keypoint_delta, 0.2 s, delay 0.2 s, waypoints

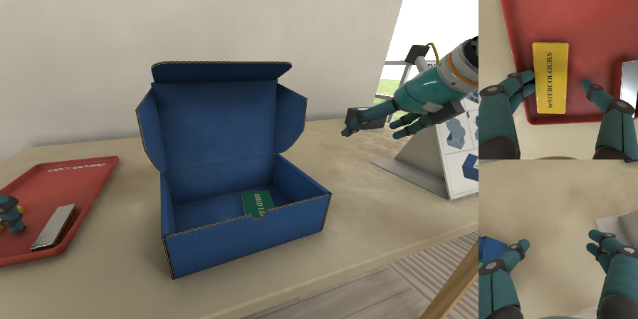R 270 119 379, -9 71 69, 99 0 13, 91, tips 0 -54 146, 12 54 146, -12 53 147. L -417 239 238, -4 98 17, 99 1 16, 73, tips 0 45 146, 12 -45 147, -12 -45 146. Base. Head -11 26. Camera 1061, 0 44 90, 100 0 0

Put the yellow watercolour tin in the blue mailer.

R500499501504501498495500499t500500499i500501500m500499500 L499503499492499501511501503t500495500i500505500m500506501 B500500500
